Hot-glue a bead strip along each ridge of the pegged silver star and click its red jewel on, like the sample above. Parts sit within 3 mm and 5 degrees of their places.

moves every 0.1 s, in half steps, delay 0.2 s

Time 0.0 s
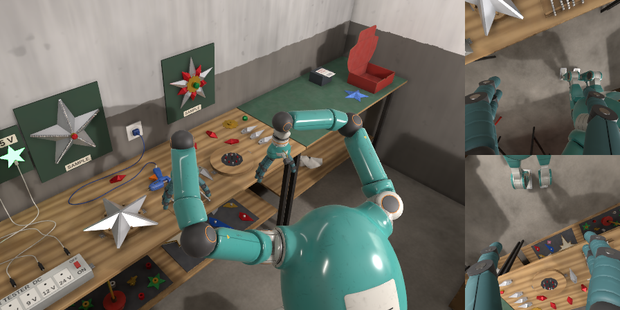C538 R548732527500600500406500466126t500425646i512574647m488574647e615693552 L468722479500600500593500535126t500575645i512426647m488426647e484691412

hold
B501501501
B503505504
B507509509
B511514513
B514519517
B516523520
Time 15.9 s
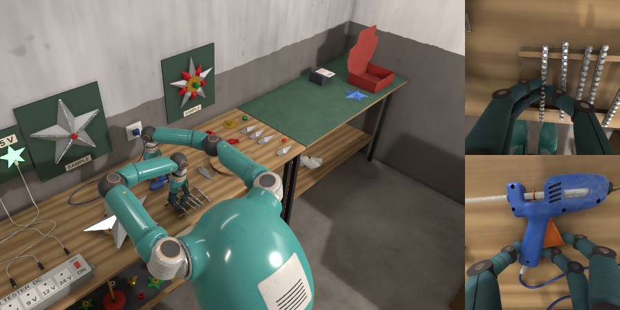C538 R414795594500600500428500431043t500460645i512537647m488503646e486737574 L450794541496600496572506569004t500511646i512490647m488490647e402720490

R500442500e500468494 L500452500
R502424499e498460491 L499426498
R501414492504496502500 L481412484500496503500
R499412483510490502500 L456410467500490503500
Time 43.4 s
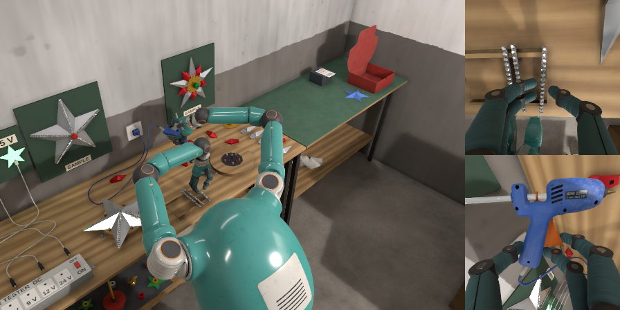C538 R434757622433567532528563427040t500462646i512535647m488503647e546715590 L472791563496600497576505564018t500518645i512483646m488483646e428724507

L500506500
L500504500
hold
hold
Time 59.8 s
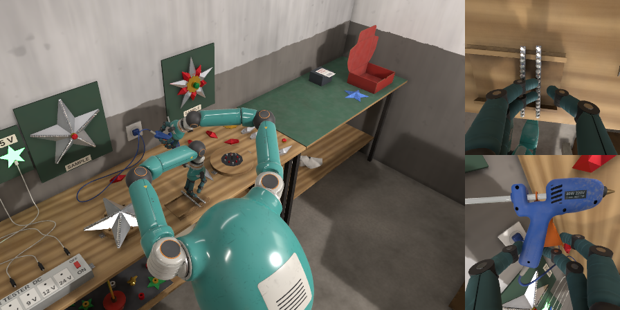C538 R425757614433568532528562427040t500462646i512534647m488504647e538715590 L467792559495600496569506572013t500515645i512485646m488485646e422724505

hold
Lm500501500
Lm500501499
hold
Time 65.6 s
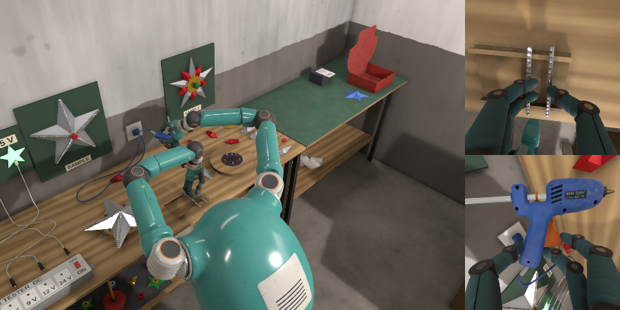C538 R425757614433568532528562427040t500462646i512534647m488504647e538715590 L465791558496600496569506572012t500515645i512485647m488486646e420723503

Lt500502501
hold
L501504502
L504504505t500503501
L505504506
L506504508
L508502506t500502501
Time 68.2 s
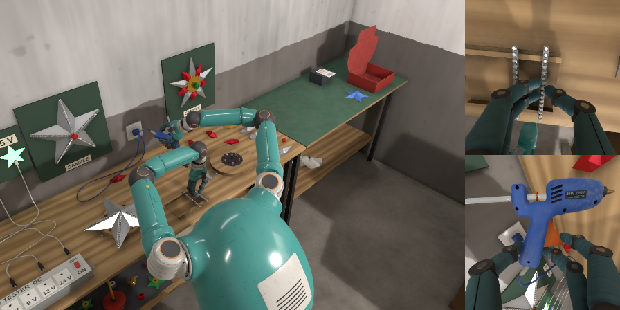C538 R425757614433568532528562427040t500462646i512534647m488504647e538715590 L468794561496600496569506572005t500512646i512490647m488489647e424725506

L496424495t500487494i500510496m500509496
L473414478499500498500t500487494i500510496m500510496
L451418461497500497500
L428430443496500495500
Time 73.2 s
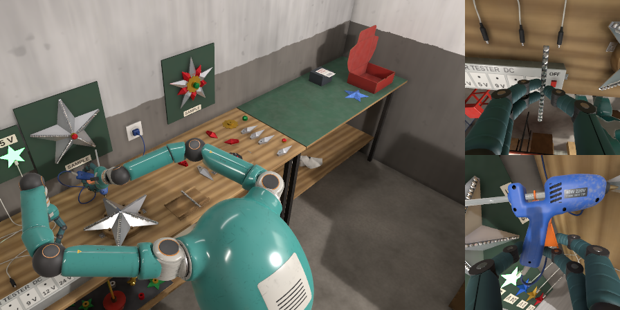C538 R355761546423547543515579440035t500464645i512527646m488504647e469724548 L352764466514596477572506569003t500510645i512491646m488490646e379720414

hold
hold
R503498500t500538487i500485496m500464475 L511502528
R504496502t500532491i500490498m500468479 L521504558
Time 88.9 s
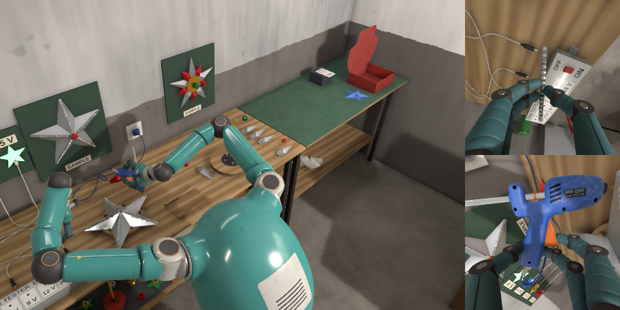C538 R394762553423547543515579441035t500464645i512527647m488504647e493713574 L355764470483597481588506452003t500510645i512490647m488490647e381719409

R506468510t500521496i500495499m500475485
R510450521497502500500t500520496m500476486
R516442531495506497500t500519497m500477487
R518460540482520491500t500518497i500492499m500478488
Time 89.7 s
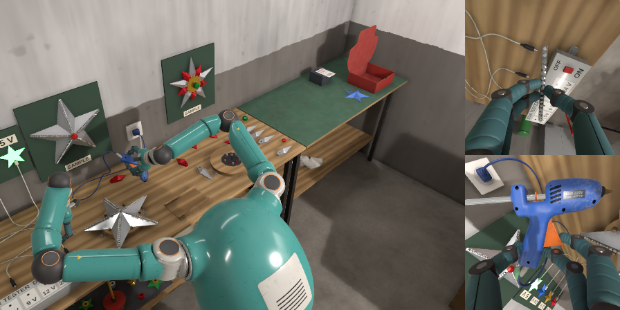C538 R399751562433558547509569428039t500462646i512533648m488503647e500706575 L355764470483597481588506452003t500510645i512490647m488490647e381719409

R520522548459546483500t500517497 L565508595
R520522548459546483500 L571510605
R520522548459546483500e483514496 L574510608e496494606
R520522551459548483500 L574508608502500499500e504492607
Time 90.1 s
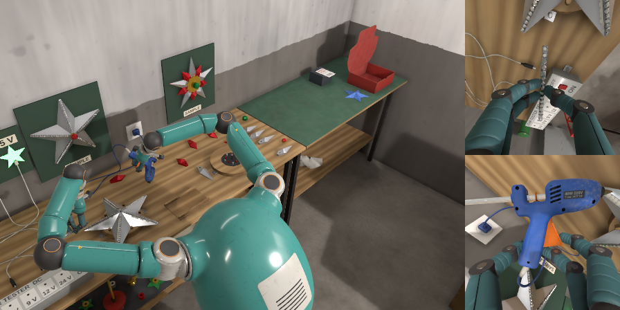C538 R403755571455577545490546412040t500462646i512534648m488503647e497709574 L363765481482597481588506452003t500510645i512490647m488490646e379717421

R520520551459548483500 L574508608e514490609
R522522550459546483500 L572510607e525482607
R522524550460544484500 L571510605e534486608
R517520541467538486500 L557512583e530498585
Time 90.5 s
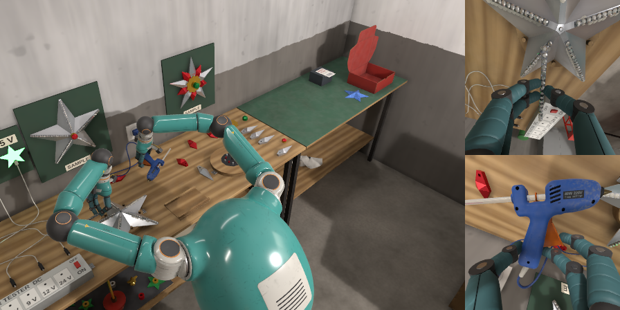C538 R409761582483595525458516411040t500462646i512534648m488503647e493713573 L381768508483597481588506452003t500510645i512490647m488490647e380716446

R509518529475530490500 L538516554
R507516520479524491500 L525516539503498500500
R507516520482522491500 L525516536
R508536519488516495500 L529524541
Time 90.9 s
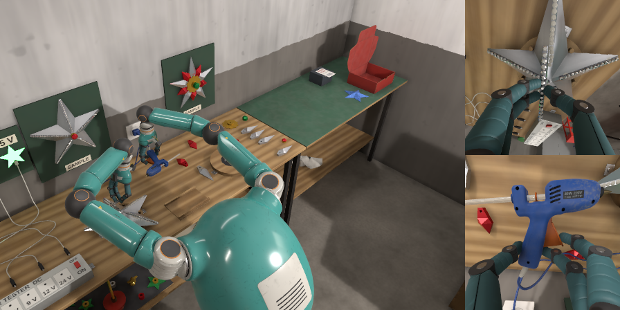C538 R413766590497600501435499424040t500462646i512534648m488503647e485720569 L394771526483597480588506453003t500510645i512490647m488490646e386715465

R509562513 L533538548
R508566512 L530540545
R502552506500500500500 L521530534
R500530500 L511516517
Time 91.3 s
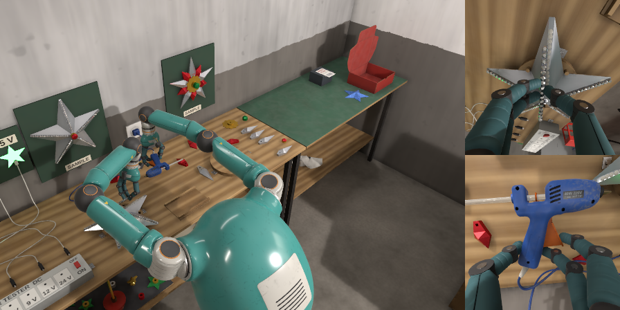C538 R414772593501600491427495432040t500462646i512534648m488503647e481727567 L399775534483597481588506453003t500510645i512490647m488490647e390718475

L504506505
R500500500
hold
hold
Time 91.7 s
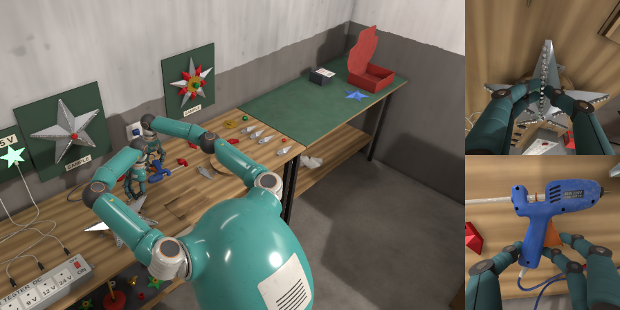C538 R415782594501600492427495432040t500462646i512534648m488503647e483731570 L403781540483597481588506453003t500510645i512490647m488490647e393721479

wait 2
R502506499499500498500 L503506500
R503514497497500497500 L504512499499502498500
R507524496495500497500 L503518497
R509530495495500497500 L503520497
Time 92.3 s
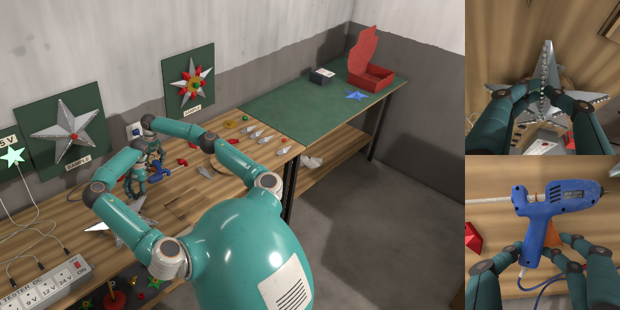C538 R415783594501600491427495432040t500462646i512534648m488503647e482731569 L404781540483597481588506453003t500510645i512490647m488490647e392721479

R509536495496500495500 L500516497
R506534495497500497500 L500510497
R505526496497500497500 L499508498
R504516499 L499508498
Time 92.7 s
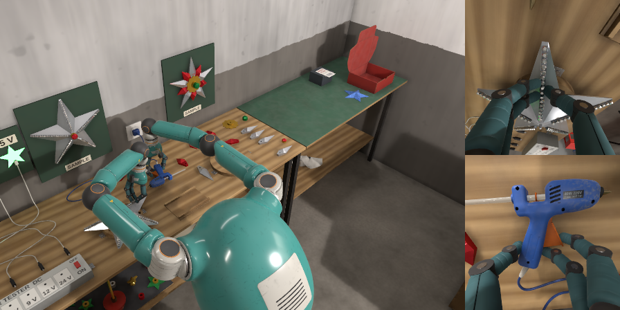C538 R417789593504599488427495432040t500462646i512534648m488503647e482735570 L404785540484597481588505452003t500510645i512490647m488490647e392723480

R502512499
R500510500 L499508498
R500506500
R500504500
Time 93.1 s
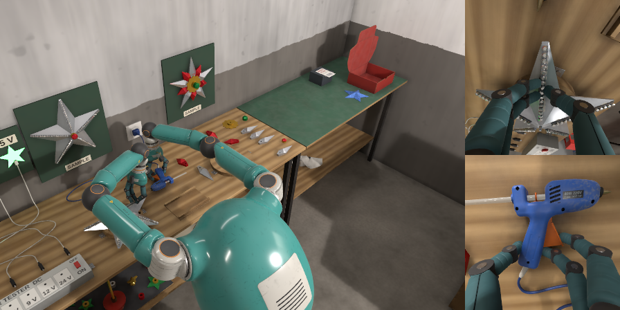C538 R417794593505599487427495432040t500462646i512534648m488503647e483737570 L404786540483597481588506452003t500510645i512490646m488490646e392723479

hold
hold
L499510498
L499512498
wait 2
R498504501t500509499i500496499m500490495 L499508498t500493498i500506498m500506498
Rt500499500i500499500m500499500 L499506498t500500501i500501500m500501500
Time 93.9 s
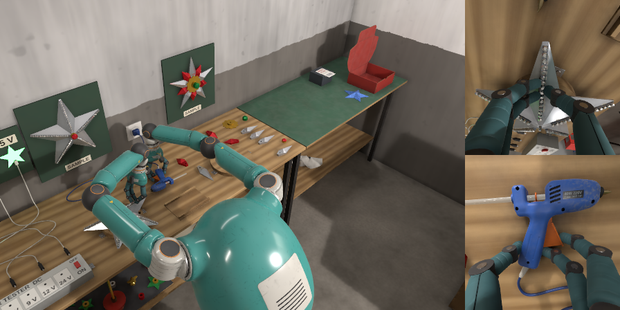C538 R417795593505599487427495432040t500462646i512534648m488503647e483738571 L404786540483597481588506452003t500510645i512490646m488490646e392723479

Rt500499500i500501500m500502500 L499504498t500502500i500499500m500499500
Rt500498500i500502500m500503500 L499500498t500503500i500497500m500497500
R500502500t500498500i500502500m500504500 L499486498t500504499i500496499m500496499
Rt500493500i500506500m500512500 L499466498t500509500i500492500m500492500
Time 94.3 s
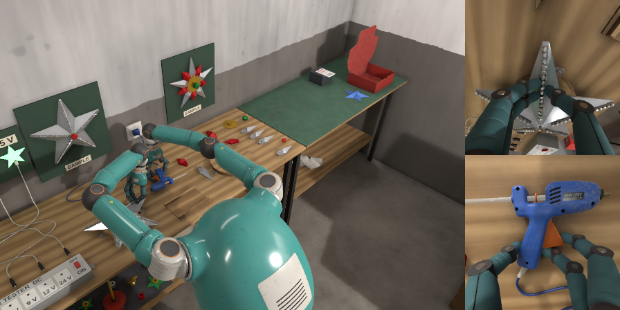C538 R417795593505599487427495432044t500459646i512536648m488504647e482738570 L404786539484597481588506452005t500511646i512489647m488489647e392723479

Rt500491500i500507499m500525499 L500442497t500511500i500490500m500490500
R500498500t500494500i500506499m500531498 L496428493502496499500e504458486
R500486500t500500499i500501499m500528499 L483430467504482499500i500495500
R500470500t500505500i500496500m500515500 L469438442507468499500
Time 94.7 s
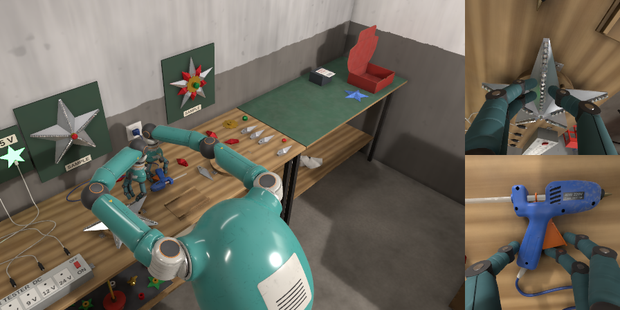C538 R417795593505599487427495432058t500453646i512542648m488514647e482738570 L404778539484597481588506452020t500519646i512482647m488482647e392720478

R499450498t500507500i500494500m500505501 L458454420509456498500
R503434500t500507500i500495500 L451466408509450498500
R517430504t500506500e520456512 L450472404510450499500
R536436509500502500500i500498500m500499500e545452535 L451474405510450499500e475488387
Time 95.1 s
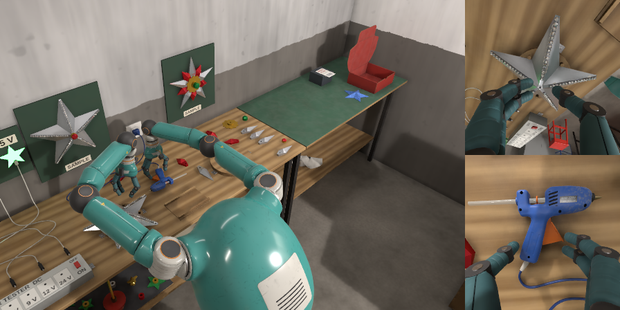C538 R417790593505599487427495432070t500454646i512542647m488539646e482734570 L399766530487598483595507469029t500524646i512477647m488477647e387713465

R560458512500504500500 L458476417509454498500
R580480513 L463478429507460499500
R594492517500502500500 L463480432506462500500
R609492520501504502500 L457476421507458499500
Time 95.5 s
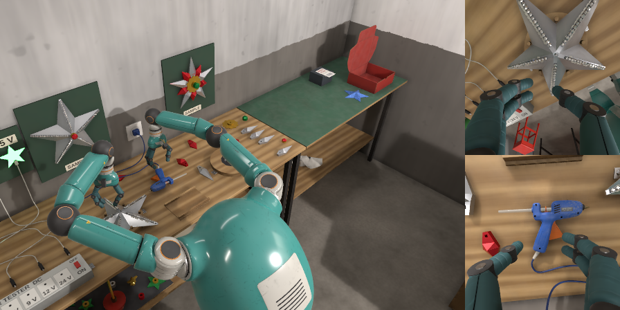C538 R425775594505599488426495433061t500460646i512538647m488539647e492725577 L387759507495599488599506511030t500524646i512477647m488477647e381711441

R623492521501504502500e631486546 L452474407510452499500
R632494522502504499500e634482531 L450472401510448499500
R631494525502504499500 L452474407510450499500
R630494526 L462480427507462499500
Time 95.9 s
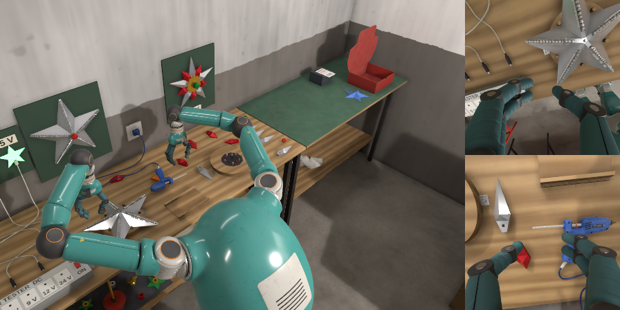C538 R448774599503599489424496435061t500460646i512538647m488538647e519723589 L378754490498600493590504543030t500524646i512477647m488477647e381712421

R630494526500502500500 L473486450504474499500
R630494526502504499500 L486492475503486500500
R631494525502504499500 L498498494500496500500
R630494526502504499500
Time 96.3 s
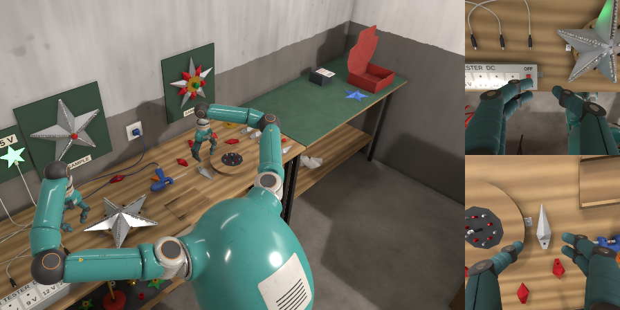C538 R478772604503600491422496437061t500460646i512538647m488538647e548721591 L370749474500600500573500568030t500524646i512477647m488477647e384714404

R630494526503504500500
R629492524503504500500 L500502500
R630492523502504499500
R630494526502504499500
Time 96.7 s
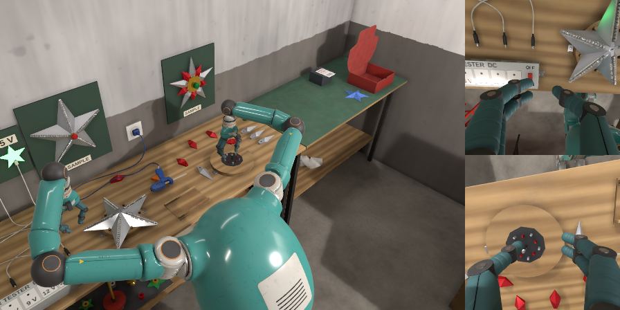C538 R507771610502600493420497440061t500460646i512538647m488538647e573721584 L369749473501600500572500570030t500524646i512477647m488477647e385714404

R630494526503504500500e573504443
R630494526503504500500
R630494526502504499500
R631494525503504497500
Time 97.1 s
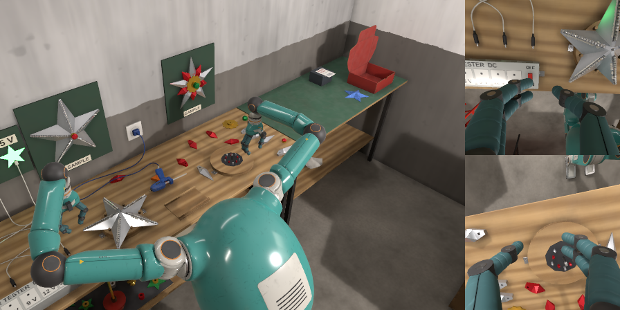C538 R535770615501600494418498442061t500460646i512538647m488538647e592720572 L369749473500600500572500569030t500524646i512477647m488477647e385715404

R630494526503504500500e537506458
R630492526503504500500
R630492526504504499500 L500500500
R631494525503504497500
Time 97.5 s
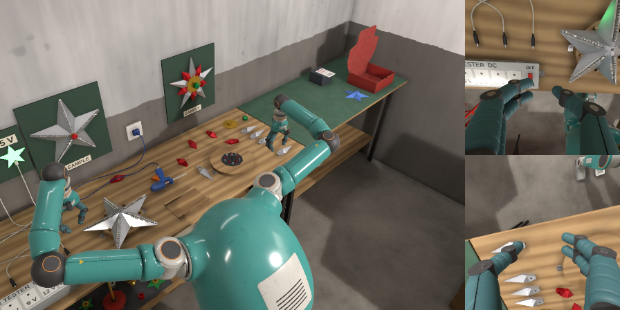C538 R564769621501600496417498445061t500460646i512538647m488538647e602721561 L369749473500600500572500569030t500524646i512477647m488477647e385715404

R630494526502504499500
R630494526503504500500e502504499
R624494523504504499500e496504511
R599494518e490502516
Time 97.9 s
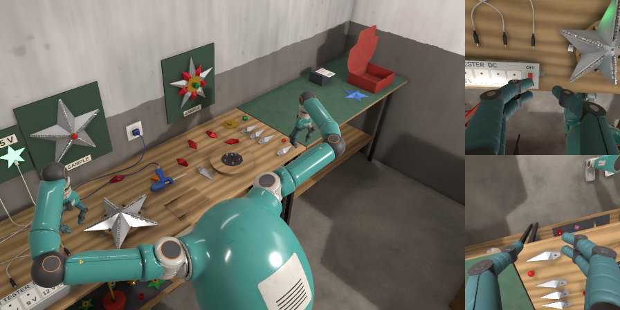C538 R593767626500600497415499447061t500460646i512538647m488538647e606721556 L369749473500600500572500569030t500524646i512477647m488477647e385715404

R567496514
R532498510
hold
hold
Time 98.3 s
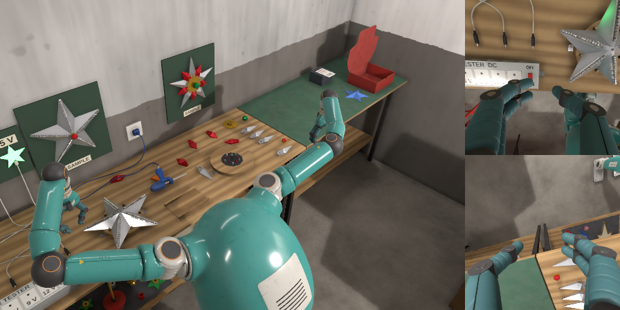C538 R615766630499600499414499449061t500460646i512538647m488538647e604722559 L369749473500600500572500569030t500524646i512477647m488477647e385715404

hold
hold
R500500500 B500499501
B501495508
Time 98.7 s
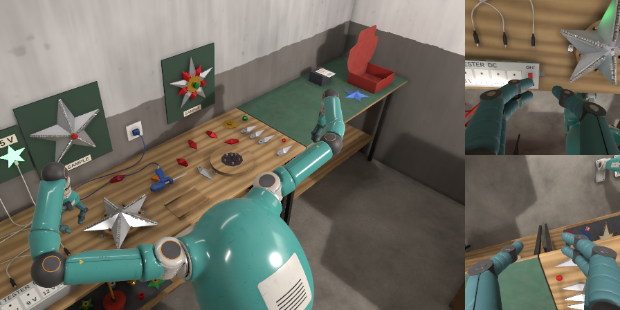C538 R616766631500600499414500449061t500460646i512538647m488538647e604722559 L369749473500600500572500569030t500524646i512477647m488477647e385715404

R500500500500502500500 B503488520
B505480532
R501504504 B506474541
B507470547
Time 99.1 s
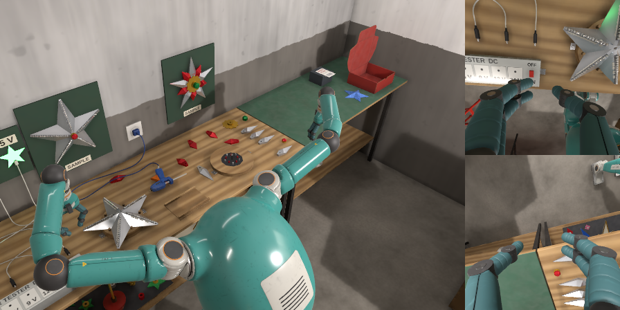C538 R611766637500600500416500446061t500460646i512538647m488538647e602722563 L370749469500600500569500572030t500524646i512477647m488477647e387715402

B507470547
B506473543
B505479535
B504486524
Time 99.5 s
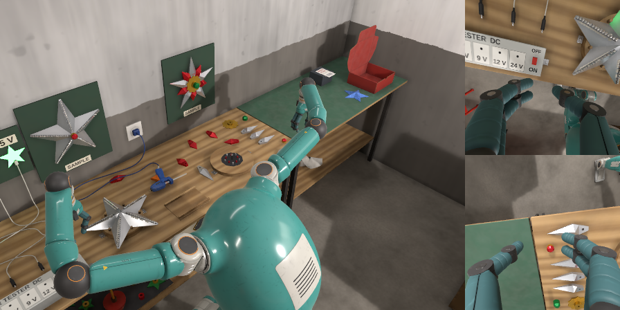C538 R592766661500600499424500435061t500460646i512538647m488538647e593722585 L377749461500600500558500581030t500524646i512477647m488477647e402715396

B502494511
hold
hold
hold
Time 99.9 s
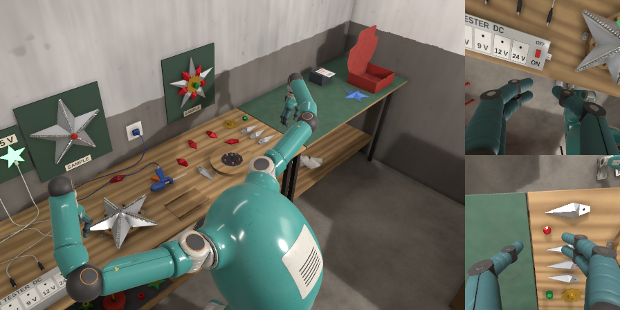C538 R582766670500600499428500430061t500460646i512538647m488538647e586721597 L379749457500600500553500585030t500524646i512477647m488477647e411715393

hold
R483544501
R470582502501500502500
R476582499
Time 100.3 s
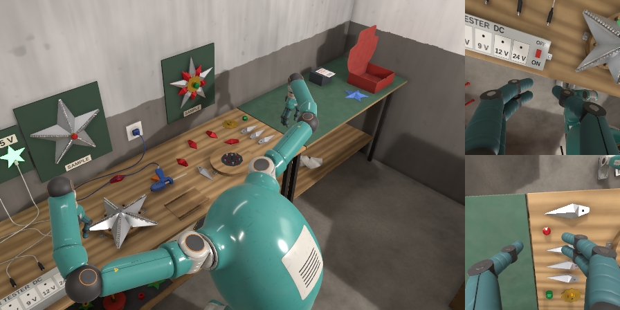C538 R582766669500600499428500430061t500460646i512538647m488538647e586722596 L379749457500600500553500585030t500524646i512477647m488477647e411715393

R489560499
R497532500
R500510500
hold
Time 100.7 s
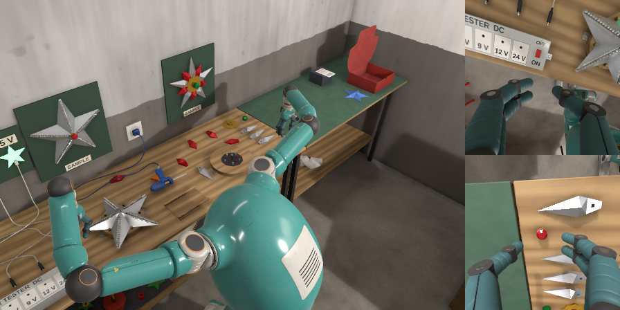C538 R577783669500600500428500431061t500460646i512538647m488538647e588724596 L379749457500600500553500585030t500524646i512477647m488477647e411715393

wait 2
R500506500t500508500i500492500m500492500
R500512503t500502500i500499500m500499500
R500518503t500507499i500495499m500495499
R500524503t500506500i500494500m500495500
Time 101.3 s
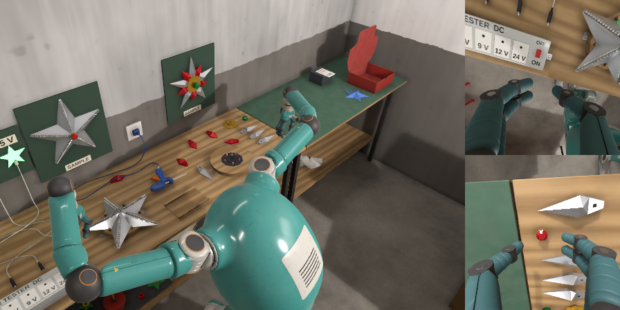C538 R577784669500600500428500431058t500462646i512537647m488537647e588724596 L379749457500600500553500585030t500524646i512477647m488477647e411715393

R500526500i500495500m500495500
R500526500t500505500i500495500m500496500
R500524500t500502500i500499500m500499500
R498522501t500508498i500494499m500495499
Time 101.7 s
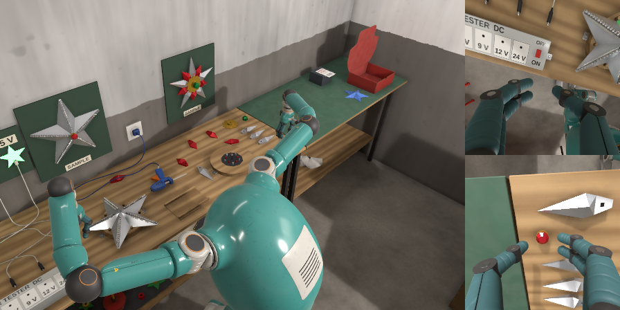C538 R577789670500600500428500431045t500469646i512531647m488531646e588725596 L379749457500600500553500585030t500524646i512477647m488477647e411715393

R500520500t500501500i500498500m500497500
R500518500t500504499i500496499m500497500
R500514500t500497501i500501501
R500508500i500501500
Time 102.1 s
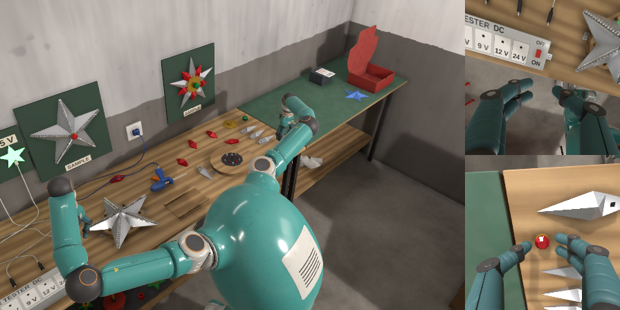C538 R577794670500600500428500431035t500475645i512526646m488528646e587726597 L379749457500600500553500585030t500524646i512477647m488477647e411715393

R500504500
hold
hold
hold
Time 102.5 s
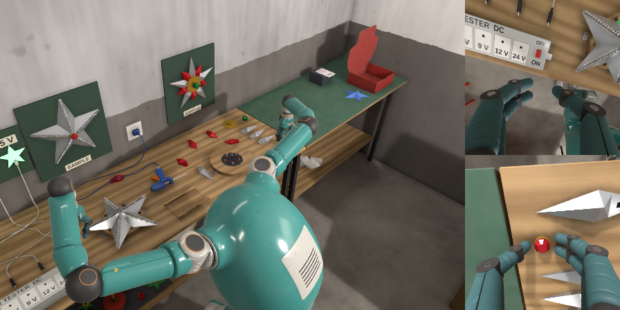C538 R577796670500600500428500431037t500473646i512527647m488527646e587726597 L379749457500600500553500585030t500524646i512477647m488477647e411715393

hold
Rt500506499i500496500m500496500
Rt500506499
Rt500505500i500496500m500496500
Rt500504500i500496500m500496500
Rt500504500i500496500m500496500
Rt500505500i500496500m500496500
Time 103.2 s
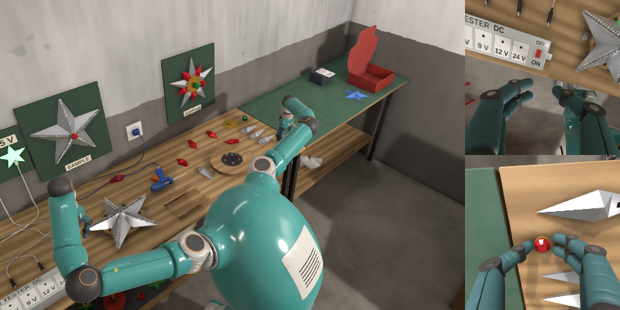C538 R577796670500600500428500431030t500477645i512524646m488524646e587726597 L379749457500600500553500585030t500524646i512477647m488477647e411715393

Rt500504500i500496500m500496500
Rt500504500i500496500m500496500
Rt500499500i500496500m500501500
Ri500496500m500501500
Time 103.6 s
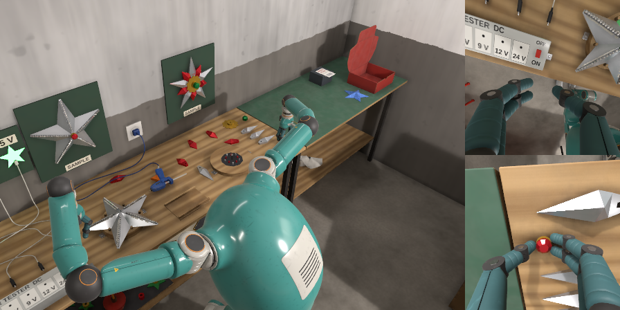C538 R577796670500600500428500431021t500482645i512519646m488520646e587726597 L379749457500600500553500585030t500524646i512477647m488477647e411715393

Ri500495500
Rt500508498i500497499m500494499
Rt500518493i500491496m500487496
Rt500520492i500489495m500485495
